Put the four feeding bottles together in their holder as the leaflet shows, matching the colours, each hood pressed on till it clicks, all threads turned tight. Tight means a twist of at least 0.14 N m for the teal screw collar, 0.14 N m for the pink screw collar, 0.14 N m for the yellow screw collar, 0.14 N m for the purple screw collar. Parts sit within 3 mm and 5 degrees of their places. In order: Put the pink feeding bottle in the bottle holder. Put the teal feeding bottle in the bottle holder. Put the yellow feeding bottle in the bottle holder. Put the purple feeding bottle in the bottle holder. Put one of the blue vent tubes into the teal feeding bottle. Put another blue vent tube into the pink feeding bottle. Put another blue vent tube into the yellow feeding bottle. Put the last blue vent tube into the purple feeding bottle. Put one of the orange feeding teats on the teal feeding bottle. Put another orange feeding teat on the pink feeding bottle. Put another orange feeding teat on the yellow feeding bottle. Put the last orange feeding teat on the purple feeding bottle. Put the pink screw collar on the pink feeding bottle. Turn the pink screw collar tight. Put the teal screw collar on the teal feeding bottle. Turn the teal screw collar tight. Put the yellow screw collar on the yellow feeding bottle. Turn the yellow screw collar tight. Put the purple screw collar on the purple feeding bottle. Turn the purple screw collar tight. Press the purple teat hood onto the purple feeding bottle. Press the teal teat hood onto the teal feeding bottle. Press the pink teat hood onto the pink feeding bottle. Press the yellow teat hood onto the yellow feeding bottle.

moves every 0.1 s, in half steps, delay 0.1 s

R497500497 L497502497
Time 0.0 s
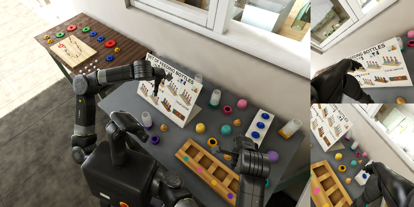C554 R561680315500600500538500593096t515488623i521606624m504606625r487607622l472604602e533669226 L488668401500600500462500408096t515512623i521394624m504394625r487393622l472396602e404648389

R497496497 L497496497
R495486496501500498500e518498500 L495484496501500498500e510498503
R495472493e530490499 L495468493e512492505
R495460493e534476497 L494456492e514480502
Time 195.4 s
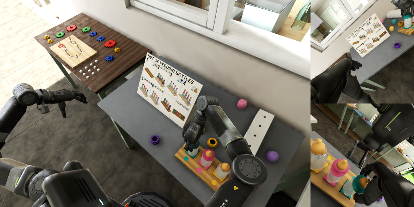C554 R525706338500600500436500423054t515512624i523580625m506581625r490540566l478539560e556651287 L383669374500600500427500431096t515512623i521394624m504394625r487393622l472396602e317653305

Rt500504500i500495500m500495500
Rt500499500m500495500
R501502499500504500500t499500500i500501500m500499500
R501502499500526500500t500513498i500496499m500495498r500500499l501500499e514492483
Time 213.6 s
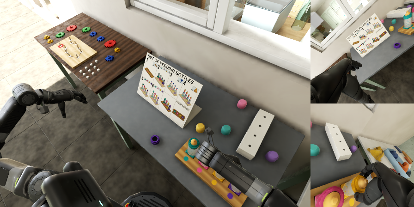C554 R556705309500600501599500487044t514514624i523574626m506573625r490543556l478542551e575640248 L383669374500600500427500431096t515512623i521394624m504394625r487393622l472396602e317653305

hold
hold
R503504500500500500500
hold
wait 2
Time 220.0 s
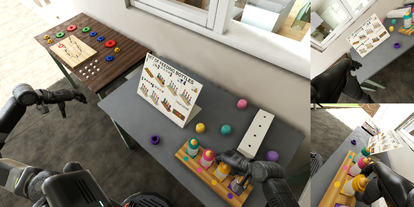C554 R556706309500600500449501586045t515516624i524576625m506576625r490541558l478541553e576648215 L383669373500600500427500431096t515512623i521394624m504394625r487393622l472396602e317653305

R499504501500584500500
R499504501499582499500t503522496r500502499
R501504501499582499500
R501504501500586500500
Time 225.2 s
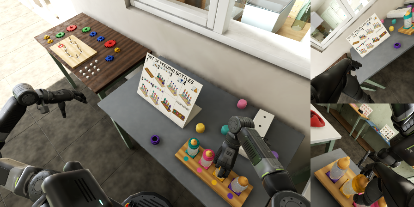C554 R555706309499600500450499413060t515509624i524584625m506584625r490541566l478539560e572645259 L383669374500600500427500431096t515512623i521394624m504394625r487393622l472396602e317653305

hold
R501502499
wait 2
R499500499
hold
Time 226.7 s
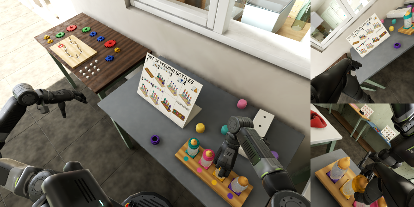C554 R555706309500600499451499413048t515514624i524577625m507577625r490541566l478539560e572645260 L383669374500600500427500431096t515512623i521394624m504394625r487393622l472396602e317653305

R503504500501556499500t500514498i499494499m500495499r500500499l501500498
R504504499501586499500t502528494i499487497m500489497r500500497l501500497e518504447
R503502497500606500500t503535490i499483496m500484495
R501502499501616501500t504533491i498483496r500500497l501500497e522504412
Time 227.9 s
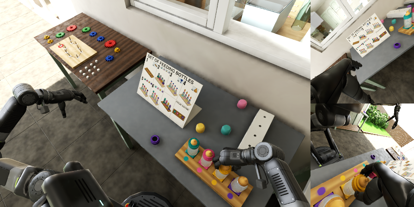C554 R555707309500600499404500529044t515517624i524576625m506575625r490541558l479540553e577647231 L383669374500600500427500431096t515512623i521394624m504394625r487393622l472396602e317653305

R501504499500594500500
R501504499500602500500
R500504500503598500500r499501499l500501499
R500504500501590499500
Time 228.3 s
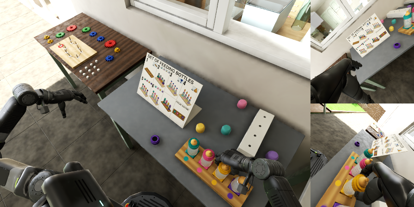C554 R555707309500600499440501580044t515517624i524576625m506575625r490542556l478541551e576648217 L383669373500600500427500431096t515512623i521394624m504394625r487393622l472396602e317653305

R500504500500586500500
R500504500500584500500
R499504501500584500500
R500506503499586499500
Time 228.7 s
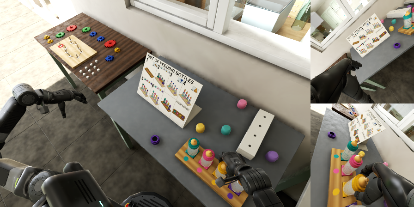C554 R555707308500600500495500600044t515517624i524576625m506575625r489543556l478542550e574650209 L383669373500600500427500431096t515512623i521394624m504394625r487393622l472396602e317653305

R501506501499588499500
R503506503499594499500e512482559
R501504501499602499500
R501504501500598497500
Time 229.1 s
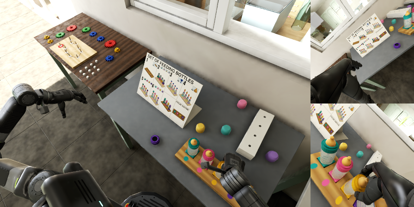C554 R555707309499600500553501585044t515517624i524576625m506575625r489543556l478542550e575649214 L383668373500600500427501431096t515512623i521394624m504394625r487393622l472396602e317653305

R501504501500582497500e505476592
R501504501499562499500
R501504501496546499500
R503504500496534499500
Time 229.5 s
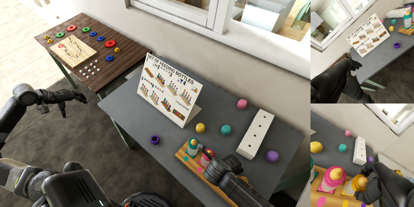C554 R555707309500600501588500547044t515517624i524576625m506575625r489543556l478542550e577645231 L383669374500600500427500431096t515512623i521394624m504394625r487393622l472396602e317653305

R503504500499526499500
R503504500500524500500
R501504501500522500500
R501504501499522501500
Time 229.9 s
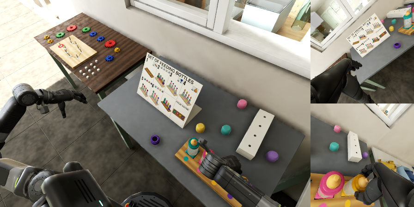C554 R555707309500600500596500530044t515517624i524576625m506575625r489543556l478542550e577645238 L383669374500600500427500431096t515512623i521394624m504394625r487393622l472396602e317653305

R501504501499522501500
R501504501500522500500
R501504501500522500500t506535490i497481496
R500504500500522500500e496490521
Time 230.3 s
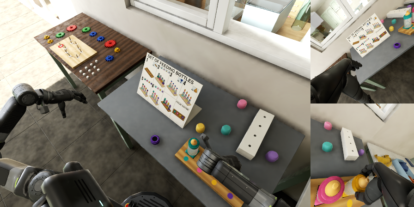C554 R555707309500600500599500516044t513517624i524576625m506575625r489543556l478542550e576644242 L383669374500600500427500431096t515512623i521394624m504394625r487393622l472396602e317653305

R500504500500522500500
R501504501500518500500
R503502500499514501500t508535490
R503502500499510501500
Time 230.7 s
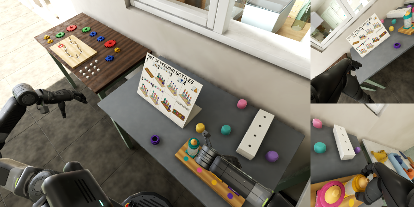C554 R555707309500600500600500503044t513517624i524576625m506575625r489543556l478542550e576644246 L383669374500600500427500431096t515512623i521394624m504394625r487393622l472396602e317653305

R501504501500510500500
R501502499500500500500
R501502499
hold
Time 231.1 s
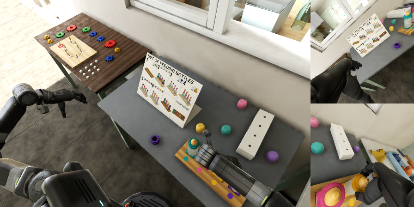C554 R555707309500600500600500500044t515517624i524576625m506575625r489543556l478542550e575644247 L383669374500600500427500431096t515512623i521394624m504394625r487393622l472396602e317653305

hold
hold
R501502501500512500500
R501502501500522500500
R501502501500520500500
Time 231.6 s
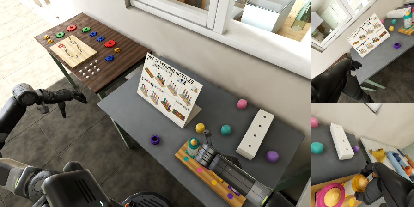C554 R555707309500600500600500497044t514517624i524576625m506575625r489543556l478542550e575644247 L383669374500600500427500431096t515512623i521394624m504394625r487393622l472396602e317653305

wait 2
Rt507527493i498486497m499487496
Rt502509499i499495499m500495499
Rt500499500i500501500m500501500
Rt500499500i500501500m500501500
Rt500499500i500502500m500502500
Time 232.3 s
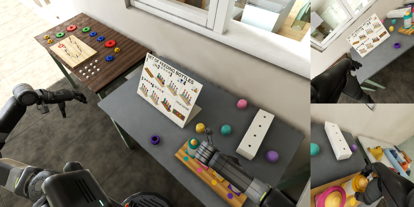C554 R555707309500600500600500491047t514515624i524577625m506576625r489543556l478542550e575644249 L383669374500600500427500431096t515512623i521394624m504394625r487393622l472396602e317653305

R501504499500502500500t501499500i500502500m500502500
Rt501494500i500506500m500505500r500499501l500499501
Rt501490500i500510500m500510500r501497503l501497503
R500496500t501490500i500511500m500512500r500498506l500499504
R500476500500496500500t501494500i500506500m500507500l501498504e501476493
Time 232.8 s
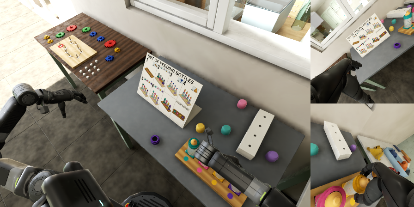C554 R555707309500600500599500490059t514509624i524584625m506582625r490541557l478540552e575644249 L383669374500600500427500431096t515512623i521394624m504394625r487393622l472396602e317653305

R499448501500488500500m500503500r500500503l501500505e496454487
R490418507500480500500r500500502e491426483
R469410520501472501500t500501500r500500502l500501503e483420497
R431440542499466501500t500501500r500500502l500500502e474438541
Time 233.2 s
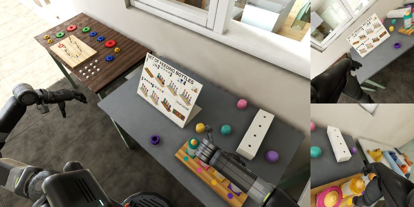C554 R555697309500600500600500497072t515503624i524590625m506590625r490540562l479539557e574637248 L383668374500600500427501431096t515512623i521394624m504394625r487393622l472396602e317653305

R402474561499458501500r500500502e464460577
R388494572500450500500r500500502e457470590
R385498575500444500500r500500502
R385498572501436501500
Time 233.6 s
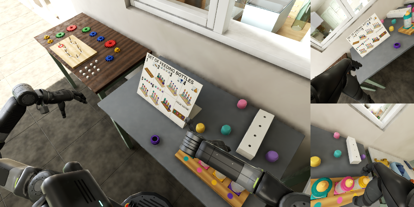C554 R538689320500600500597500524071t515504624i524590625m506590625r490540565l478539559e568627260 L383669374500600500427500431096t515512623i521394624m504394625r487393622l472396602e317653305

R385498569501428501500
R386498568501422501500
R385498572501420501500
R385498572501420501500
